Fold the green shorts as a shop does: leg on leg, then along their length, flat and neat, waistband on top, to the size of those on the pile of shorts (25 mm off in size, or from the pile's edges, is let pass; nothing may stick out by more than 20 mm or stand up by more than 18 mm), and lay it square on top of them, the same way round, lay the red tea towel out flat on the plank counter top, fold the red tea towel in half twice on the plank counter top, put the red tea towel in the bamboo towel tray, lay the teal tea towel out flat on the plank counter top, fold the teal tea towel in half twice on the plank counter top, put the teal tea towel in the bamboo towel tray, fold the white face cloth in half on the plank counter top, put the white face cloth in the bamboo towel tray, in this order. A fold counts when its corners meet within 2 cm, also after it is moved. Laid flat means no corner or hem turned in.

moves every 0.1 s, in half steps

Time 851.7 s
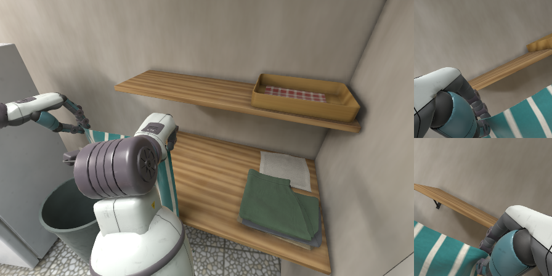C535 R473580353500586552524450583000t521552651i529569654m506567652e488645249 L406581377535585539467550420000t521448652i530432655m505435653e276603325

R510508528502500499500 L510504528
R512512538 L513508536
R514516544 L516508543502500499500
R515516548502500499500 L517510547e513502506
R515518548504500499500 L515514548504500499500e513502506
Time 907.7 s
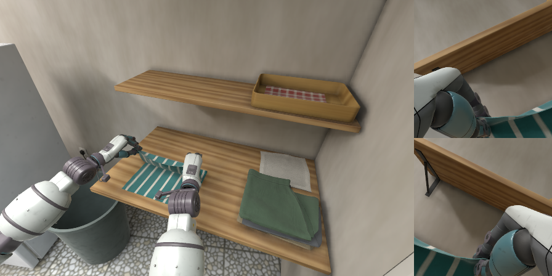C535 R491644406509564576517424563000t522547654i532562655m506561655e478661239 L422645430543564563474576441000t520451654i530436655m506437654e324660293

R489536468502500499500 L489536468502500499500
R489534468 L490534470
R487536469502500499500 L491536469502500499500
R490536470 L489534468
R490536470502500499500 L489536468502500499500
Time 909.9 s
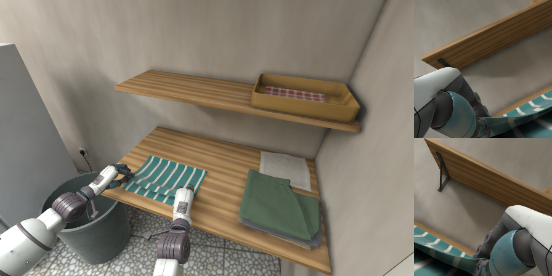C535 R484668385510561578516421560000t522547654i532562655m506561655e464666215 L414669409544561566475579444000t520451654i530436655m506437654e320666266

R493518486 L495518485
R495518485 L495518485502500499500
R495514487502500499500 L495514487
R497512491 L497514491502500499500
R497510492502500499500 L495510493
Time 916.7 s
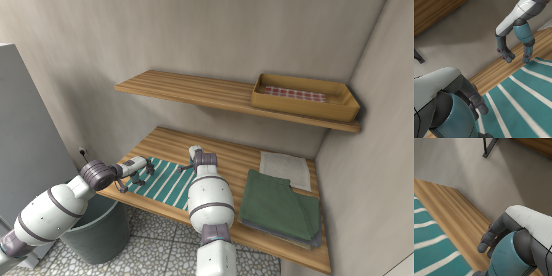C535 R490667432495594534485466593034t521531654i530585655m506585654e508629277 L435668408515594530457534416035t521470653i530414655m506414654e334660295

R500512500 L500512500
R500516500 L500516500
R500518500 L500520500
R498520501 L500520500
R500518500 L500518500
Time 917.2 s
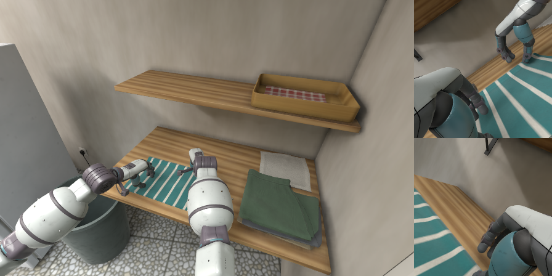C535 R489672433495594534485466593034t521531654i530585655m506585654e507630277 L435673408515594530457534416035t521470653i530414655m506414654e334661294

R500516500 L498514501
R500510500 L500510500
Rt500499500
Rt500498500 L501506502
hold
Rt500497500 Lt501502500
R501508497 L499506504t501503500
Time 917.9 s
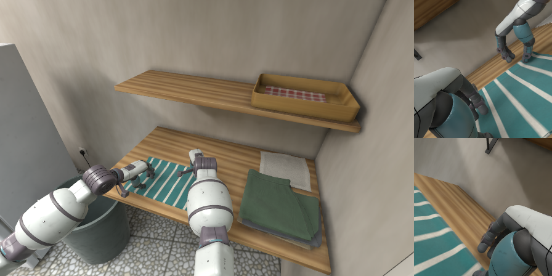C535 R490672432495594534485466593033t521532653i530585655m506585654e506630277 L434674408515594530457534416033t521468653i530414655m506414654e334661294

R503506490500502500500t500496501 L497504510502502499500
R505506479500504500500 L493504517502504499500
R509506470500506500500t500495501 L491506524500506500500t500503501
R509506459500508500500t500494501 L491506529500508500500t499503501
R509506452500508500500 L492504532500510500500
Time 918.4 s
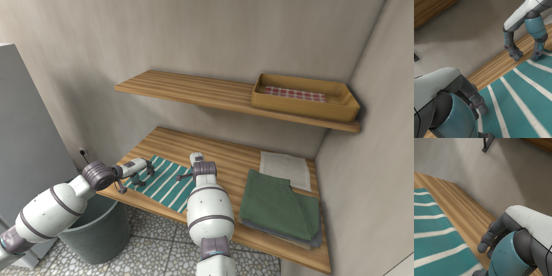C535 R491672425496594534490466593033t521532653i530585655m506585654e508633271 L433674413517594530453534419034t523469653i530414655m506414654e331659298

R506506449500508500500t500494501 L492504537500510500500t498503501
R501506449500510500500t500493501 L494506538500510500500
R497508448500510500500 L498506537500510500500t497502500
R492508448500510500500 L499506539502510499500
R489508449498508501500 L503506539502510499500
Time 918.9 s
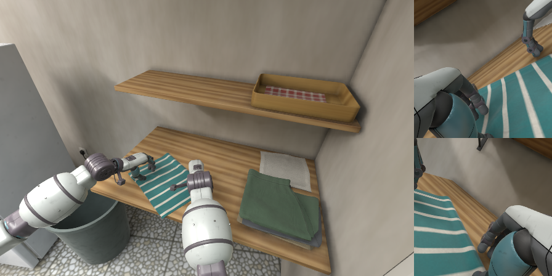C535 R491672412499594535498465594034t521531653i530585655m506585654e508640258 L432674422519594528446534423035t521470653i530414655m506414654e327654307

R485508450498508501500t500493501 L505506540500510500500
R483508451500510500500 L509506539500510500500
R479508452500510500500 L511506538502510499500
R474508454499510498500t501494502 L515506537502510499500
R472508457497508499500 L514506535500510500500
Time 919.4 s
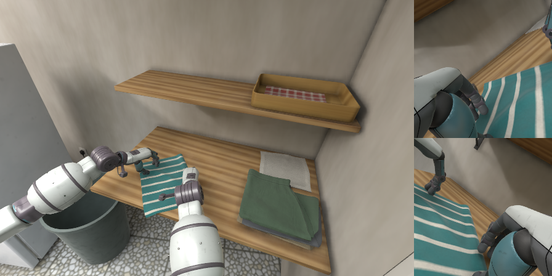C535 R485672400502594535505465594034t521531653i530585655m506585654e504647246 L435674431521594526439534428035t521470653i530414655m506414654e327649317

R469508458498508501500 L517506532500510500500
R467508459500508500500t501493501 L518506528502510499500
R463508460500508500500 L518506521501510497500
R463508460500508500500 L516506516499508498500
R464508462500508500500e470522468 L517506511500508500500t500501500
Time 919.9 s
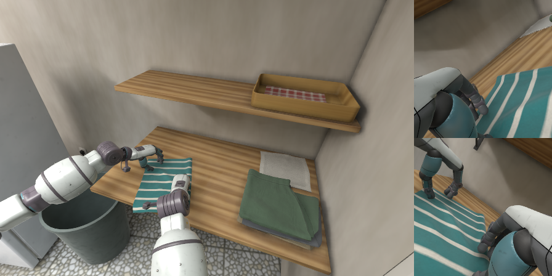C535 R477672389504594534511465593035t521530654i530585655m506585654e496654237 L439674436523594524434534433036t520470653i530414655m506414654e329643325

R464508462498508501500t501493500 L517506507502508499500
R465508466498506501500 L517506500502508499500t501501501
R466508469500506500500 L514506497500506500500t501501501
R470508474 L512506498500504500500t502501501
R478508480499504498500 L510506499499504498500
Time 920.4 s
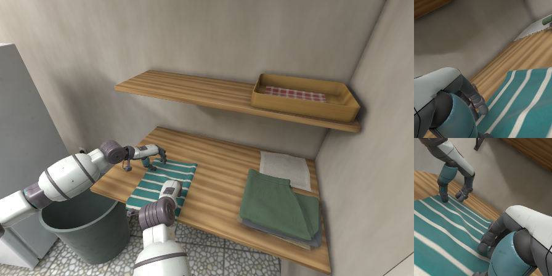C535 R469672382506594534516465593035t521530653i530585655m506585654e489658231 L443674436524594523430534437034t520469653i530414655m506414654e330641328

R487506487t501494501 L508506499
Lt502502500
R497508499t501495501
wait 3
R499506498 L502506499
R499506496 L504506499
R498508494501502502500t500495501 L506506498500502500500
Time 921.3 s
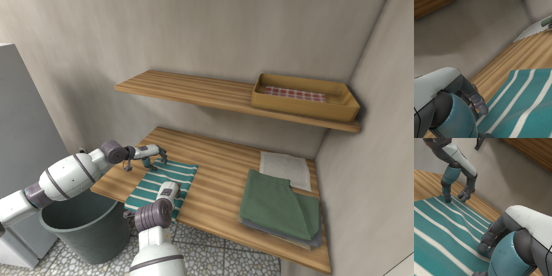C535 R468672380507594534516466593035t522530653i530585655m506585654e487659230 L443674436525594523430534437035t521469653i530414655m506414654e330641328

R497508492 L507506495
R497506491500502500500 L508506497500502500500
R497506491 L508506497
R499506492 L508506497t501503500
L505506496500502500500
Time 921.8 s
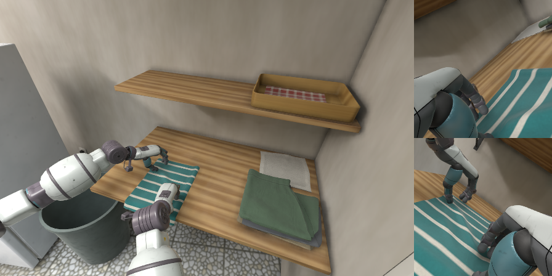C535 R467672378507594534518466592034t522531653i530585655m506585654e486659228 L445674435525594523429534438035t522469653i530414655m506414654e330641329

R501506497500502500500
Lt501502501
Rt499494501
hold
Lt500503501
Rt499494501
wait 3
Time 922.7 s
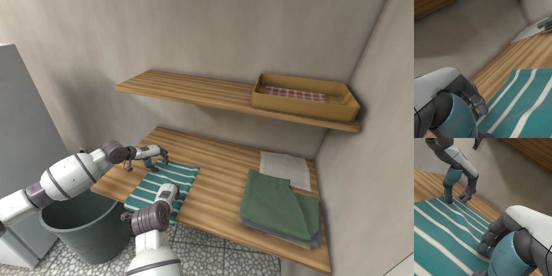C535 R467672378507594534518466592034t522531653i530585655m506585654e486660227 L445674435525594522429534439034t522469653i530414655m506414654e330641329

R502496499500498500500t499493501i500501500m500501500 L501488497t500504500m500499500
R501486497502496499500t498492501i500502500m500502500 L501474496t500505500i500499500
R502480495505496502500t499493501 L496468489500494494500m500498500
R504478492509496507500t500499500 L487476475498490488500t500500499i500498500
R505484490511496513500t501503499i500501500m500501500 L473488452496486482500t500499500
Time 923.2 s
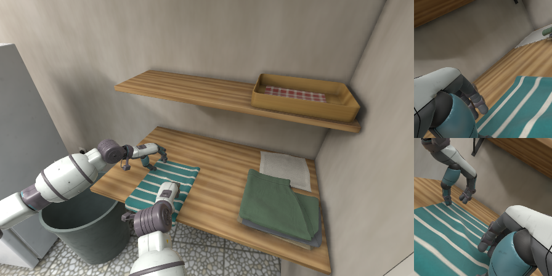C535 R468668377503593538517462591043t521524654i530587655m506587654e488659226 L444668431529593523434537435040t522473653i530413655m506412654e328643326

R508488487514496516500t501504499 L461492435495482480500i500498500m500498500
R509492484514496516500t501502499i500502500m500502500 L450498416495478479500t500501500
R509492482514496516500 L444498405494478477500i500498500
R506496481513496519500t500499500i500502500m500502500 L444500399494478477500m500499500
R506500481514496516500 L448504397495480479500t500501500m500499500
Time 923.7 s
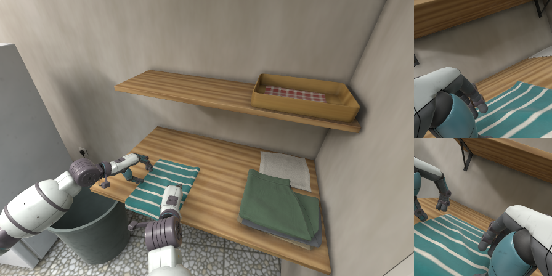C535 R469666373487586549520454587043t521526653i530590655m506590655e492657215 L431666409543587525455544422043t521474653i530410655m505410654e318657299

R501504478518496509500t500497500i500502500m500502500 L457506399504486482500t500502500i500498500m500498500
R495506474522498501500t500499500 L464506400516494484500
R487506469526500495500t500497500i500503500m500503500 L468508401525498487500t500503500i500497500m500497500
R483506463527500493500t500499500i500501500m500501500 L467510404530500490500t500501500i500499500m500499500
R484508461528500490500t500496500i500503500m500503500 L473512416532500489500t500504500i500497500m500497500
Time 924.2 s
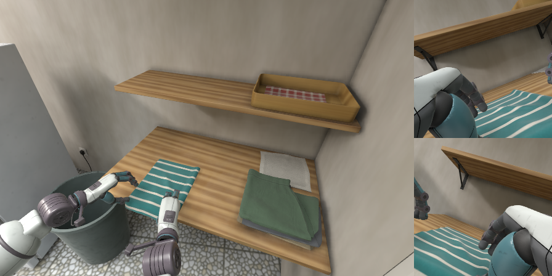C535 R467666366487575565518437576048t521524653i530593655m506593655e486659201 L421667384552575541466563430049t521476653i530407655m505407654e309664264

R487510462530500490500t500499500i500501500m500501500 L478514431532500489500t500502500i500499500m500499500
R487518462530500490500t500496500i499504500m500504500 L486520446530502490500t500504500i500496500m500496500
R485524463530500490500t500499500i499501500m500501500 L487526456530502490500t500501500i500499500m500499500
R486530465532502489500t500496500i500504500m500504500 L488530466532502489500t500504500i500496500m500496500
R487534469532502489500t500499500i500501500m500501500 L490536472532500489500t500501500i500499500m500499500
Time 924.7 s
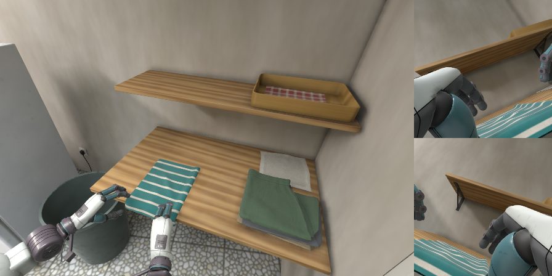C535 R464670357494555583511417555057t521520653i530597655m505597655e467661186 L418671373559555560472583451057t521481653i530403655m505403654e304662244

R490538476532500489500t500496500i500504500m500504500 L494538477532500489500t500504500i500496500m500496500
R493542486530500490500t500499500i500501500m500501500 L496540482532500489500t500501500i500499500m500499500
R497544491530500490500t500496500i500504500m500504500 L499542490530502490500t500504500i499496500m500496500
R495544493530500490500t500496500 L498544494530502490500t500504500
R498536501528500490500i500503500 L500538500528500488500i500497500
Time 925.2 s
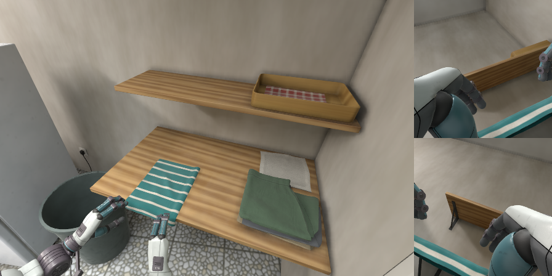C535 R462679354498533594503406533064t521516653i530601655m505601655e452664185 L417679370563533571480594474065t521484653i530399655m505399654e307663241

R500528506525500492500e471512540 L501530504525500492500
R501516510519500493500 L505518509519500493500
R501512510513500495500 L503512509511500496500
L503506508506500498500
R501502502
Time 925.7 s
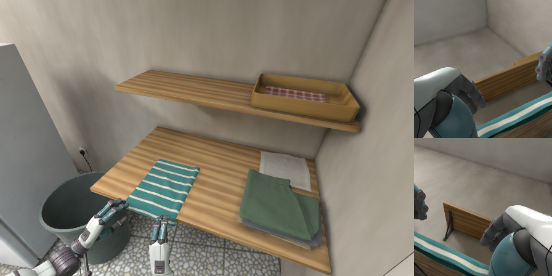C535 R463682356499518598497402518067t521514653i530602655m505602655e448666194 L418684372564518575486598489067t521486653i530398655m505398654e312665246

hold
hold
R505502507 L502500506
R507502514 L505500513
R510500522 L508500523
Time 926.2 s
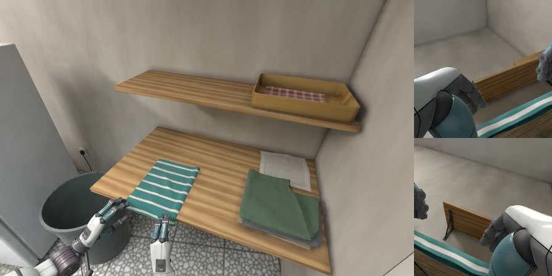C535 R464683358499518598497402518067t521514653i530602655m505602655e448666195 L418683374564518575486598488067t521486653i530398655m505398654e313665247

R512500528 L510502528
R514500533 L512502534
R514500535 L512500536
R514496535 L511496537
R512492530 L510492530
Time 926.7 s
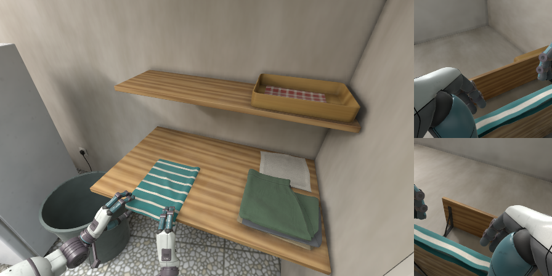C535 R467682366499518598497402518067t521514653i530602655m505602655e451667203 L421684382564518575486598488067t521486653i530398655m505398654e316666255

R507480514 L505478515
R501472496t501502500i500498500m500498500 L499472498t501498500i500501500m500502500
R495474485t501504500m500499500 L495474485t501496500m501501500
R493484481t501508500i500496500m500498500 L493484481t501492500i500504500m501502500
R495490487t501500500i500498500m500497500 L493492486t500499500i500503500m500503500
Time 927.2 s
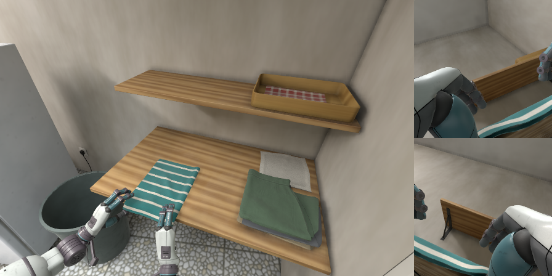C535 R467677365499518598497402518060t522519653i530599655m505600655e452667201 L421678381564518575486598488061t522482653i530401655m506400654e315666254

R499492492500500500500t500502500i500498500m500498500 L495492491500500500500t500501500i500505500m500505500
R500494494498500501500t500506499i500495499m500497499 L498492494498500501500t499500500i500501500m499500500
R498494494t500508499m500497499 L499494496t500494500i500503500m500501500
R499492496498500501500t499500500i500498500m500497500 L499494496498500501500t500499500m500502500
R499492498498500501500t499501501i500497501m500496501 L499494498498500501500t500497500i500505500m500505500
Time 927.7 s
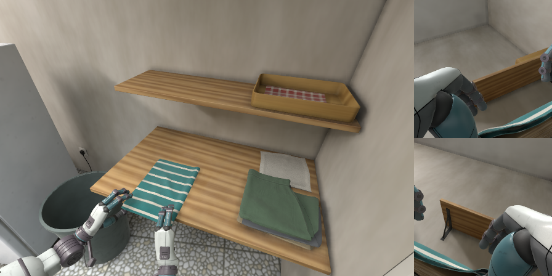C535 R467675364499520598498402520052t522523653i530594654m506595654e452666198 L420676380564520574485598487055t521480653i530405655m506404654e313665252

R500492500498500501500t500502501i500496501m500496501 L499492498498500501500t500496500i500506500m500505500
R500494500498500501500t500504500i500495500m500495500 L500492500498500501500i500506500m500505500
R500496500m500498499 Lt500496500m500504500
R500498500t500508499i500494499m500497499 L500496500t500496500m500503500
R500498500t500499500i500499500m501500500 L500498500i500504499
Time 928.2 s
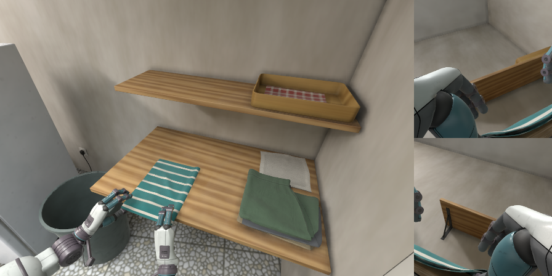C535 R466674363499521598498402521039t522529653i530587654m506590654e453666197 L420675380564521574485598486042t522474653i530412655m506411654e312665251

Rt500504499i500497499m500498500 Lt499500500i500500499
Rt500498500i500502500 Lt500499500i500499500
Rm500499500
Lt500499500
hold
Rt500501500i500499500m500499500 Lt500498500i500502500m500502500
R500502500i500500501m500501500 L500502500498500501500m500501500
R500504500498500501500t500505500i500497500m500499500 L500504500t500493499i500505499m500502499
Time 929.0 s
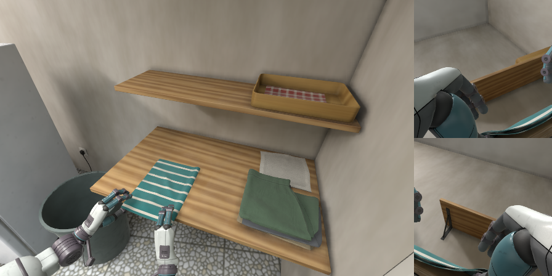C535 R466674363499521598498402521040t522528653i530588655m506588654e453666197 L420675380564521574485598485039t522472653i530413655m506412654e312665251

R499506498t500502500i500498500m500498500 L497504499t500498500i500503500m500503500
R501506497t500503500i500495499m500496500 L497506499t500496500i500504500m500504500
Rt500503500i500495500m500496500 L499506498498500501500t500497500i500503500m500504500
R500504500498500501500m500496500 L500504500t500496500i500504500m500504500
R500506500t500503500i500496500m500496500 L500504500t500496500i500504500m500504500
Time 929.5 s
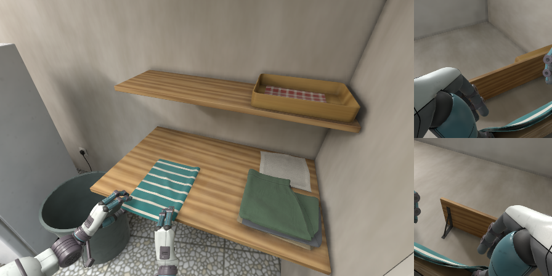C535 R467675363499522598499402522029t522533653i530582654m506584654e453666197 L420676379564522574484597484027t522466653i530419654m506418654e312665251

R499506498t500503500i500495500m500496500 L498506501i500504500m500504500
R501504497t500503500m500496500 L499506498498500501500t500496500i500504500m500504500
R499504498498500501500t499503500i500496500m500496500 L499504498t500496500i500504500m500504500
R499506498t499503500i500495500m500496500 L499504498t500496500i500504500m500504500
R499506498t500505500i500495500m500496500 L498504501t499496500i500504500m500504500
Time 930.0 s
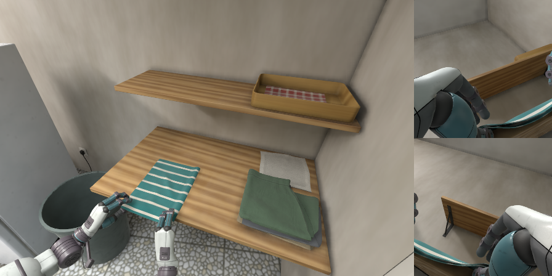C535 R466676363499523597499403523019t521537653i530575655m506577654e453666196 L420678379564523574484597483015t522460653i530425654m506424654e312665250

Ri500495500m500496500 L498506501498500501500t499496500i500504500m500504500
R500504500498500501500t500504500i500495500m500496500 L500506500t500496500i500505500m500504500
R500506500t500504500i500495500m500496500 L499504498t500496500i500505500m500504500
Rt500504500i500495500m500496500 L499504498t500496500i500505500m500505500
R502502499t500504500i500495500m500496500 Lt500496500i500505500m500505500
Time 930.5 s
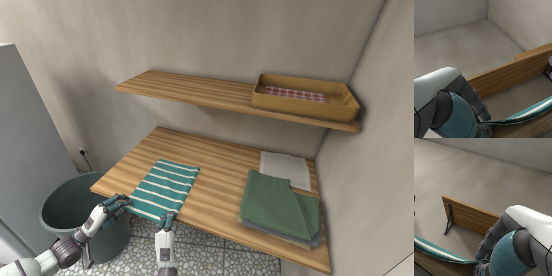C535 R467678363499524597499403524005t522544653i529568655m506571654e453666196 L419679379564524573484597482003t521454653i530432655m506431654e312665250

Rt500504500i500494500m500496500 Lt500496500i500505500m500505500
Rt500504500i500494499m500496500 Lt500495500i500506499m500505500
Rt500505500m500495500 Lt500494500i500506499m500505500
Rt500502500m500495500 Lt500495499i500504499m500502499
Rt500502499i500497499m500494499 Lt501487496i499510497m500505498
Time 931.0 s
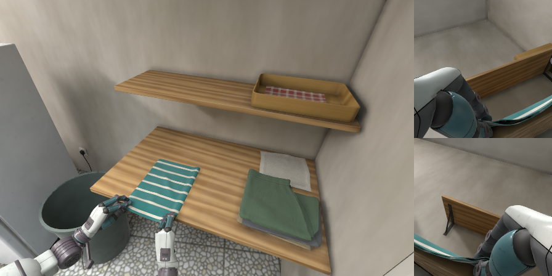C535 R467678363499524597499403524000t522544654i530564655m506566655e453666196 L419679379564524573484597483000t521454655i530435656m506435656e312665250

Rt500508498i500495499m500498499 Lt502479493i499514495m501508497
Rt501515496i500491497m500497498 Lt502475491i499516494m501509496
Rt502522493i499487495m500495497
Rt502524492i499486494m500493496
hold
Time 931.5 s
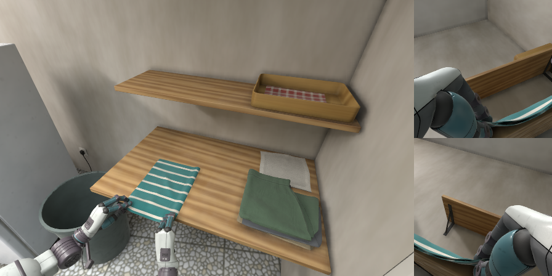C535 R467678362499524597499403524000t522544655i530561654m505565655e453666196 L419679379564524573484597483000t522454655i531436655m506436655e312665250

Li498515494
hold
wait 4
R500492500498500501500 L500492500498500501500
R500482500496500501500 L500482500496500501500
R499470498496500501500m501494497 L500470500496500501500
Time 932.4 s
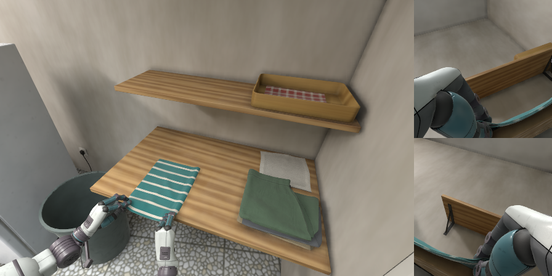C535 R467675363499526597500403526000t522544655i530561654m505562653e453666195 L419677379563525573483597481000t521455655i529437655m506438655e311665250

R499462498494500502500 L500462500494500502500
R501454502492500503500 L501452502492500501500
R501448504491500503500 L503446501490500501500
R502450506491500503500 L504448505491500503500
R503456508492500503500 L503456508492500503500
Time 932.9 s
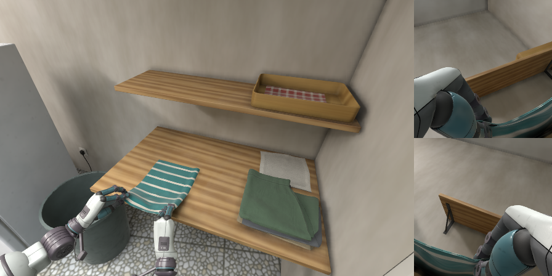C535 R467664363498533594502406533000t522544654i530561654m506562653e458665192 L420665380563532571481595474000t521455655i529437655m506438654e308664249

R503466508494500502500 L501466508494500502500
R503476508496500501500 L502476506496500501500
R501488504 L501486504
hold
hold
hold
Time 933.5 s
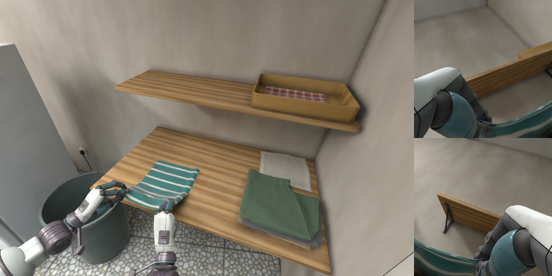C535 R467660364498535594503406535000t522544654i530561654m506561653e461664192 L420660381563535570480594472000t521455655i529437655m506438654e307664250

hold
R503488501496500501500 L501490502496500501500
R503476503492500503500 L501476504492500503500
R504460505491500503500 L502460506491500503500
R503452508489500504500 L503452508489500504500
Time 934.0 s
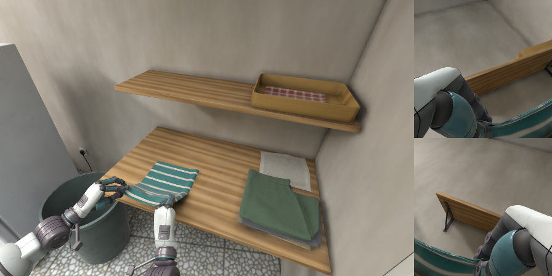C535 R468654365497540592505408540000t522544654i530561654m506561653e464664192 L420655382562539568478592467000t521455655i529437655m506438654e306663251

R506440511487500505500 L502440512487500505500
R506434513483500506500 L503432514483498506500
R507430514483500506500 L505428513483498506500
R505430513483500506500 L506430513483500506500
R505430513483500506500 L505432513483500506500
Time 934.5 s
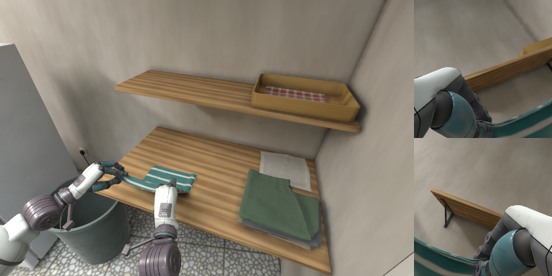C535 R469637368495552585509416553000t522544654i530561654m506561653e479661198 L421638385560552561474585454000t521455655i529437655m506438654e307664258

R505430515483500506500 L503430516485500505500
R505430515485500505500e568478551 L505430513485500505500
R504430511485500505500 L504430511483500506500
R505430507483500506500 L503428509483500506500
R504430505483500506500 L502428506483500506500
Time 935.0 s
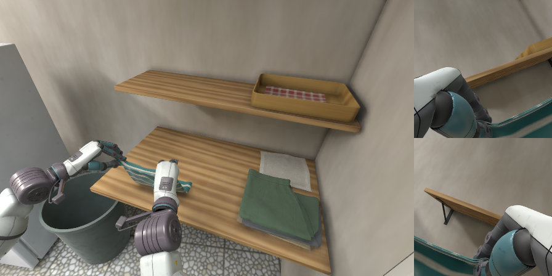C535 R470622371492563577513424563000t522544654i530561654m506561653e495655211 L422623387557562553470576443000t521455655i529437655m506438654e311663273

R502428506483500506500 L501428504483498506500
R500428506481500507500 L501430504481498507500
R501428504481500507500 L501430504481500507500
R501430504483500506500 L501430504483500506500
R501436504485500505500 L501436504485500505500
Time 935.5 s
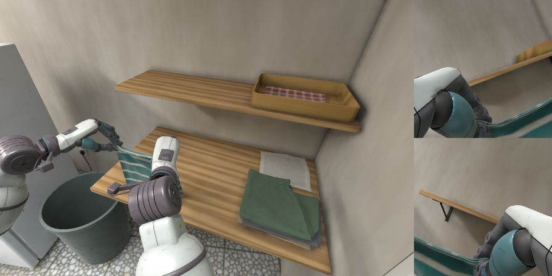C535 R470602372488574566518436575000t521544654i530561654m506561653e507648229 L423603388553574542466564431000t521455655i529437655m506438654e319660292

R501442502485498505500 L501442502485500505500
R501456502489498504500 L501456502489500504500
R501468502492500503500 L501468502492500503500
R500484500 L500484500
R500492500497500499500 L498492501498500501500
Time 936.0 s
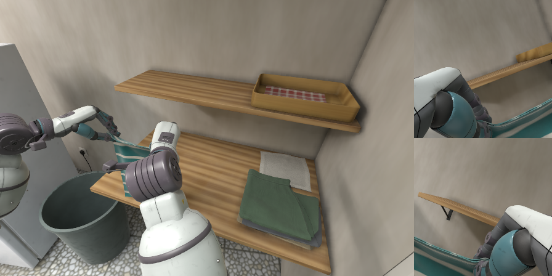C535 R470594372486579560519443580000t521544654i530561654m506561653e512642241 L423595388551578536465558426000t521455655i529437655m506438654e324655306

Re510492503
hold
hold
hold
hold
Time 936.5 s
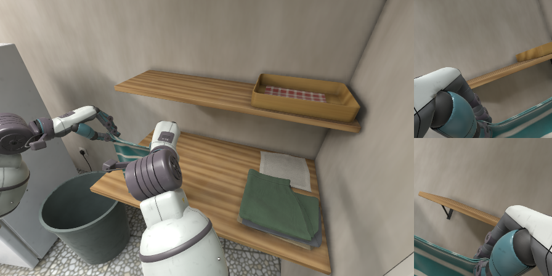C535 R470594372486579559519443580000t521544654i530561654m506561653e514641241 L423595388551578536465557426000t521455655i529437655m506438654e324655306

hold
hold
hold
hold
hold
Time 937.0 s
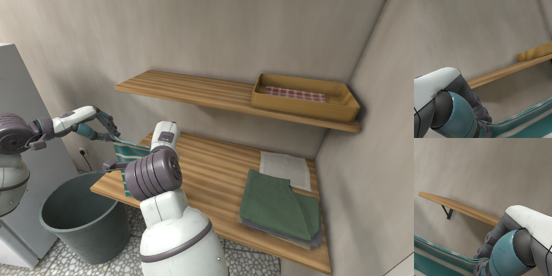C535 R470594372486579559519443580000t521544654i530561654m506561653e514641241 L423595388551578536465557426000t521455655i529437655m506438654e324655306

hold
hold
hold
hold
hold
